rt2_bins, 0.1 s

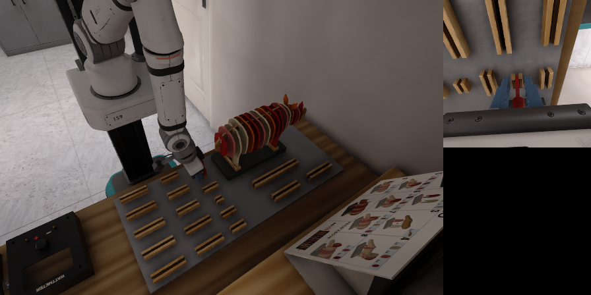R 404 111 809, -1 26 -97, -100 1 1, 24. Base. Camera 853 -107 1495, -55 38 -74, 55 84 3

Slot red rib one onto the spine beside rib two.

0 128 128 128 128 128 128 200 128 128 128
